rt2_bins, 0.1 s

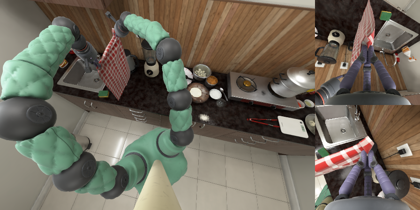R 836 -208 496, 75 14 -64, 60 -55 58, 6. L 629 12 500, 27 -7 -96, -8 99 -10, 4. Camera 28 -33 976, 35 -22 -91, -54 -84 0

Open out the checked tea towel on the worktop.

0 128 128 128 128 128 128 243 128 128 128 128 128 128 255
